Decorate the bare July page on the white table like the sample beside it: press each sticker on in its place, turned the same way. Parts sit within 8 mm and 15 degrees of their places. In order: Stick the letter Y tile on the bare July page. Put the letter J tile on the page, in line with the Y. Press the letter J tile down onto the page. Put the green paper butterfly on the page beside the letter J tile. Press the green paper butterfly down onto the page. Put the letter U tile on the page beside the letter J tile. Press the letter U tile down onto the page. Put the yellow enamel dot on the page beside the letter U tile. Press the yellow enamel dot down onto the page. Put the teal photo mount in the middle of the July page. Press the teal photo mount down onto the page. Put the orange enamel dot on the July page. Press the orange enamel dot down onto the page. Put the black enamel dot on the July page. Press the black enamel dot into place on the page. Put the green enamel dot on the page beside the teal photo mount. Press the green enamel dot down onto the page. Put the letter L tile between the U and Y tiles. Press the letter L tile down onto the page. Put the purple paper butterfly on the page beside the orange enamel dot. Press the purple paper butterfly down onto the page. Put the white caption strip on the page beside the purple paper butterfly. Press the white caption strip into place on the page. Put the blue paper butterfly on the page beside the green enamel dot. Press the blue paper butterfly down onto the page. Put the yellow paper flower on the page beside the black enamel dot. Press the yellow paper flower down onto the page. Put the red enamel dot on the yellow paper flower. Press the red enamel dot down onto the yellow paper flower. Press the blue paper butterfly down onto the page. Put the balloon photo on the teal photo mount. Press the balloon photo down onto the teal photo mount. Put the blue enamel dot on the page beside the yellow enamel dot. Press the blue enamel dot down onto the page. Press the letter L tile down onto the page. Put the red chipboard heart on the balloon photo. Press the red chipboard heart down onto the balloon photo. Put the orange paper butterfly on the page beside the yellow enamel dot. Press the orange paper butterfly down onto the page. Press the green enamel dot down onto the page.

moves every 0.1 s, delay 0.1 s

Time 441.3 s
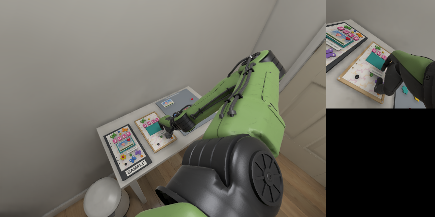C548 R504657348498600496444502583012t518528606i517567608m507543574r490540566e572557337 E449548

R499509499e499509501
R500502499
hold
hold
hold
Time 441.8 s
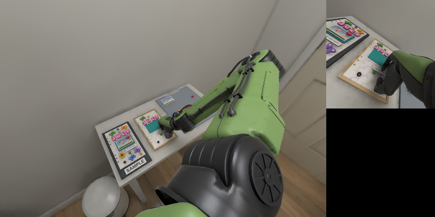C548 R504657348498600496444502583012t518528606i517567608m507543574r490540566e572557337 E449548

R500502500499500501500
R500504500497501503500
R500503500498500502500
R500502500499499501500
hold
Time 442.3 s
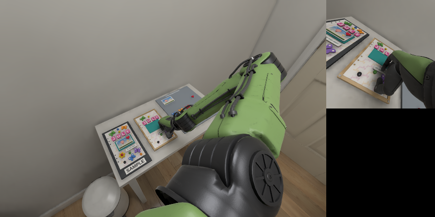C548 R504658348496600494444503583012t518528606i517567608m507543574r490540566e573558336 E449548

hold
hold
R499501501499499500500
R499502501498499500500
R499502501497499499500
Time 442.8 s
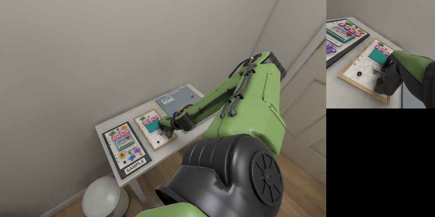C548 R504659348495600492443503582012t518528606i517567608m507543574r490540566e572557337 E449548

R500502500497499498500
R500502500
hold
hold
R500499499501500500500
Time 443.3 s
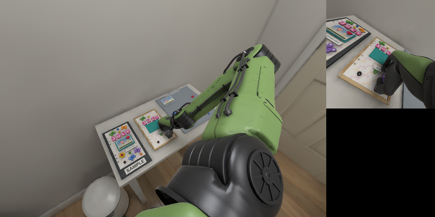C548 R504659348497599489442507581012t518528606i517566607m507543574r490540566e568554340 E449548

R500499500502500501500
R500500500500500501500
R500501500498500500500
hold
hold
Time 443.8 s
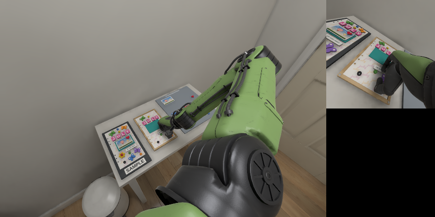C548 R504659348496599489442507581012t518528606i517566607m507543574r490540566e568554339 E449548

hold
hold
R500500500501500500500
R500499500502500500500
R500500500500500500500
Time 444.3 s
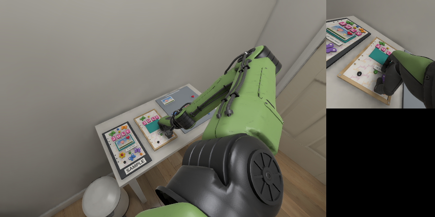C548 R504659348496599490442506581012t518528606i517566608m507543574r490540566e569554339 E449548

R500501500499500499500
R500501500499500499500
hold
hold
R500499499501500501500
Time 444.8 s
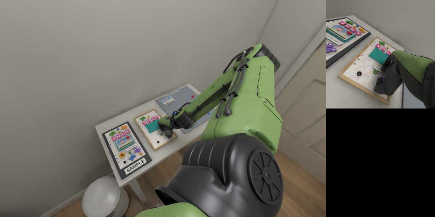C548 R504659348497599489442507581012t518528606i517566607m507543574r490540566e568554340 E449548

R500498499503501501500
R500498499
hold
R499501501498500499500
R499503501497499498500
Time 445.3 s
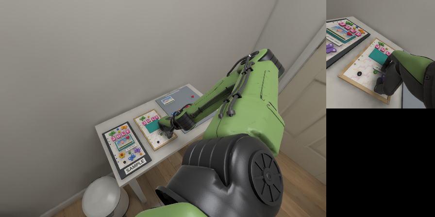C548 R504659348496599491443506582012t518528606i517566608m507543574r490540566e569555339 E449548

R499502500498499499500
hold
R501499499501501501500
R501498499503501501500
R500498500
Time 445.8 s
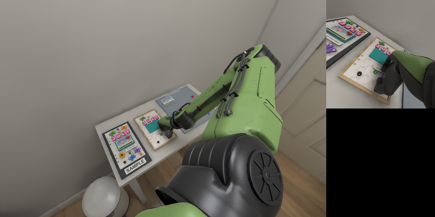C548 R504659348496599491443505582012t518528606i517566608m507543574r490540566e570555338 E449548

hold
R499501500499500499500
R500503500497499499500
hold
hold
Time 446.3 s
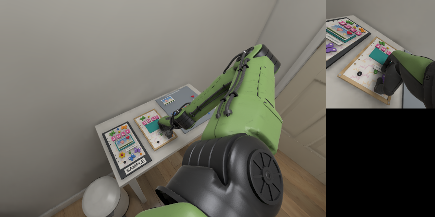C548 R504659348497599489442507581012t518528606i517566607m507543574r490540566e568554340 E449548

R500499500502501501500
R500497500503501501500
R500497499503501501500
R500497499
R500497499503501499500
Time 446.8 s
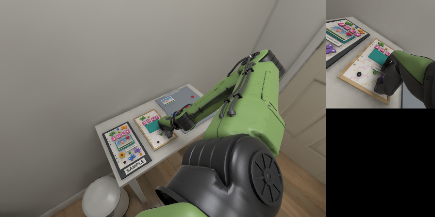C548 R504658348495600493443503582012t518528606i517566608m507543574r490540566e572557337 E449548

R499495500503502498500
hold
hold
hold
R500498499
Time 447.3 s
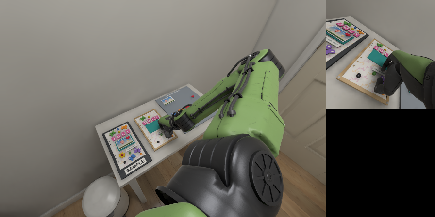C548 R504657348497600495445502583012t518528606i517566608m507543574r490540566e571556337 E449548

R500491500e502493499
R500484500e502485499
R500480500e501482499
R500484499e501485499
R500491500e501492499
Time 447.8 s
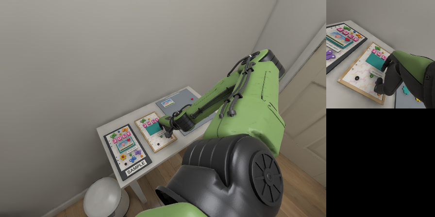C548 R504657348497600496445502583012t518528606i517566608m507543574r490540566e571556337 E449548

hold
hold
hold
hold
R502500501502498498500
R504502504503496496500
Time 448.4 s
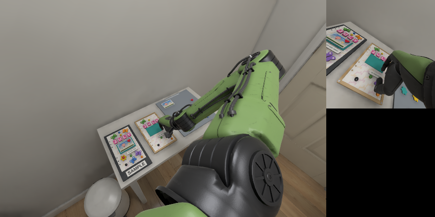C548 R504657349497600496445502583012t518528606i517566608m507543574r490540566e572556337 E449548

R509507508503492495500
R513513510503489494500
R515516510502488495500
R514515509500489497500
R510512506499492499500
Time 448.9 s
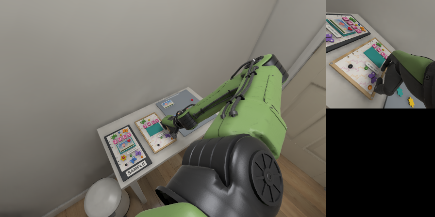C548 R511663354507600501430504571012t518528606i517566608m507543574r490540566e574559335 E449548

R506508503499496500500
hold
R501501500500499500500
R500500500
hold
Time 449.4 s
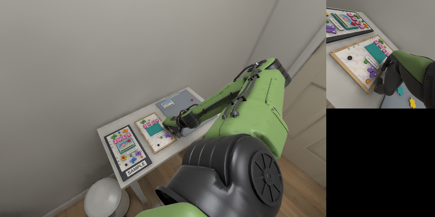C548 R513666355506600500427505568012t518528606i517566608m507543574r490540566e576561334 E449548

R499500500499500501500
R499504500496499504500
R500507500494497507500
R501506500495496507500
R500503500498497506500
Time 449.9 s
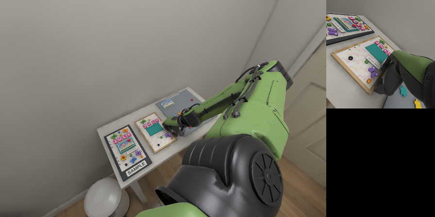C548 R512667354499600493424503565012t518528606i517566608m507543574r490540566e578563331 E449548

R498501499501498504500
R498500498501499503500
hold
hold
R499500500
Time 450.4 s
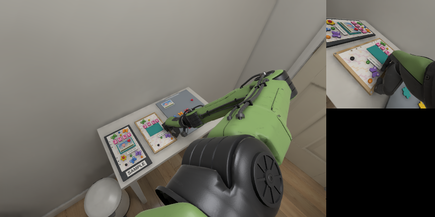C548 R512668354494600494422499563012t518528606i517566608m507543574r490540566e581566328 E449548

hold
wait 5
R499500499501500501500
hold
R500500499500500500500
R500500500
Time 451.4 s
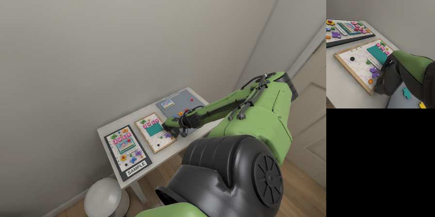C548 R511668354493600495423498563012t518528606i517566608m507543574r490540566e582567328 E449548

hold
hold
hold
R499500499
hold
hold
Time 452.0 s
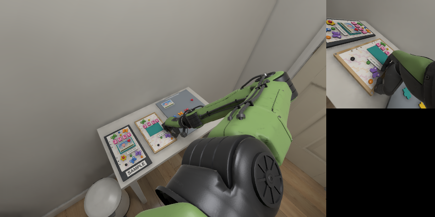C548 R511668354494600495423499563012t518528606i517566608m507543574r490540566e582567328 E449548

hold
R501500500
R502499501500501498500
R501496501500504495500
R499493500501506493500
R499493499503504492500
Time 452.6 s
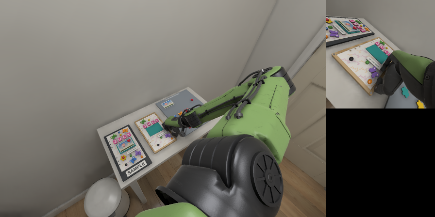C548 R512667354500600495426503567012t518528606i517566608m507543574r490540566e578563332 E449548

R500494498504501493500
R500494499505501495500
R500493500505502496500t500499501i500501500
R501493504505503497500
R501494508505505497500
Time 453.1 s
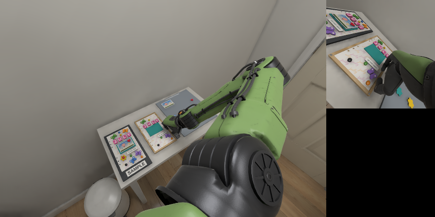C548 R512664354509600503428504570013t518527606i517567608m507543574r490540566e575560334 E449548

R503494516506507498500
R505492523507509498500
R509491529508512498500
R511490532509513499500
R511490533508512500500
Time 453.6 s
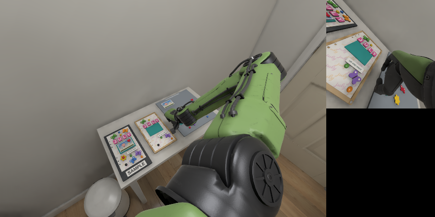C548 R515659366514598514442497581013t518527607i517567608m507543574r490540566e573557336 E449548

R512492531507511501500
R510495525505509501500
R508498518503506501500
R504499510
hold
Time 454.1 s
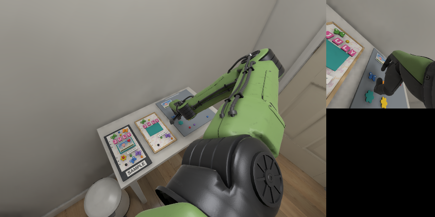C548 R521657380515597520456488589013t518527607i517567608m507543574r490540566e571556338 E449548

hold
hold
hold
hold
R500504500e501505499
R500512500e501513499
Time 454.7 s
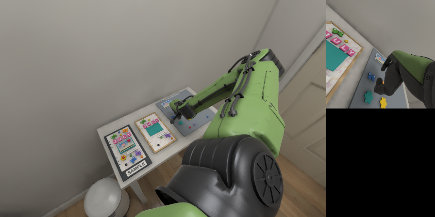C548 R520656380515597520455488589013t518527607i517567608m507543574r490540566e571556338 E449548

R500517500e500518500
R499516500e499516500
R499509500e499509501
hold
hold
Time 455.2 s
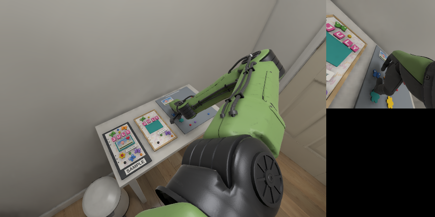C548 R520657380515597520455488589013t518527607i517567608m507543574r490540566e571556337 E449548

hold
hold
R499503502497499502500
R498506504495497504500
R497508505493496506500
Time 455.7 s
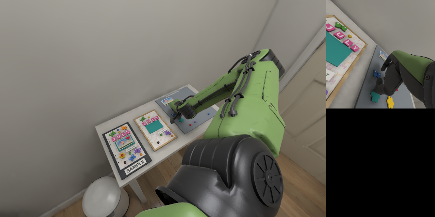C548 R520657381513597518454490588013t518527607i517567608m507543574r490540566e571556338 E449548

R498508505492496507500
R499508504491495506500
R500507502491495507500
R500505501492495508500
R501503500493495509500
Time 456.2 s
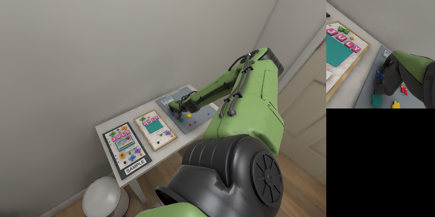C548 R519662382499600503448497585013t518527607i517567608m507543574r490540566e572557337 E449548

R501502500496497506500
Rt499499500
hold
Rt499504500i501496500
Rt499505500i500495500
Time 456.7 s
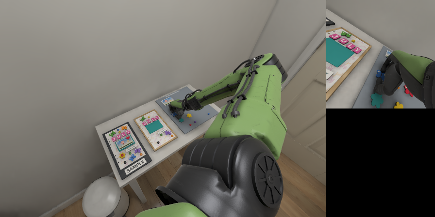C548 R519662382493600498445498583014t518526607i517567608m507543574r490540566e574558336 E449548

Ri500495500
Ri501495500
Rt500502500i501495500
Rt500499500i501495500
R500501499500500500500t500502498i500497498r500500499
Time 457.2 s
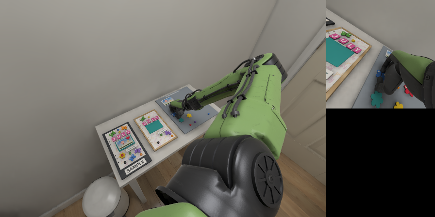C548 R519662382493600498445498583006t518531607i518560609m507543574r490540566e574558336 E449548

Rt501506496i501493495m500500497r500500497
R500500499501500499500t501510495i502490493
R499498499505503495500t501507497i502491495m500500497r500500497
R499496499508505491500t500505497i501492496m500500497r500500497
R499494499509506490500i501492496m500500497r500500497
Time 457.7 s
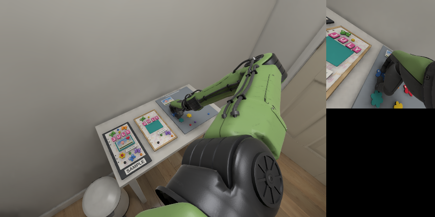C548 R519662382497600502447497585005t518532606i518560608m507543571r490540563e572557337 E449548

R499492498509505492500t501506496i502491495m500500497r500500497
R499491498508504495500t500507496i502490495m500500497r500501497
R500492499507504496500m500500497r500501497
R501495499m500500497
Ri502490494r500501498
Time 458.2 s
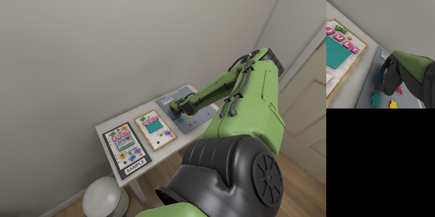C548 R519658382510598516454490588005t518532606i518560608m507543566r490541558e570555338 E449548

Rt500508495m500501498
Rr500501499
R500499500
R500495500e501497499
R500490500e502492499
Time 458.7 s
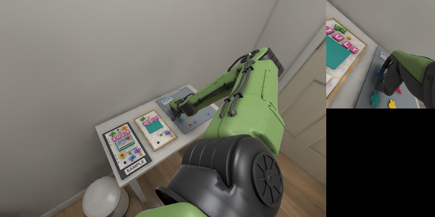C548 R519658382510598516454490588005t518532606i518560608m507544563r490542556e570555338 E449548

R500489500e501490499
R500493500e501494500
hold
hold
R496500493500498499500
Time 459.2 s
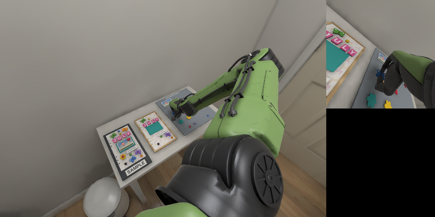C548 R519658382510598516453490588005t518532606i518560608m507544563r490542556e571556338 E449548

R492499485499496499500
R488500476498493499500
R485502469496490499500
R483504463495487499500
R482505461494485500500
